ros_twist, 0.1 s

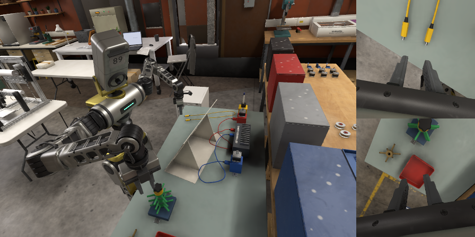R 471 -331 1196, 0 0 -100, 54 84 0, 30. L 165 416 957, 0 0 -100, 55 -84 0, 30. Base. Camera 793 -583 1719, -45 69 -57, 87 49 -10

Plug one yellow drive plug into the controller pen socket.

right_twist: {linear: {x: 0.000, y: 0.000, z: 0.000}, angular: {x: 0.00, y: 0.00, z: 0.00}}
right_gripper: {position: 0.030}
left_twist: {linear: {x: 0.000, y: 0.000, z: 0.000}, angular: {x: 0.00, y: 0.00, z: 0.00}}
left_gripper: {position: 0.030}
cmd_vel: {linear: {x: 0.156, y: 0.000}, angular: {z: 0.00}}
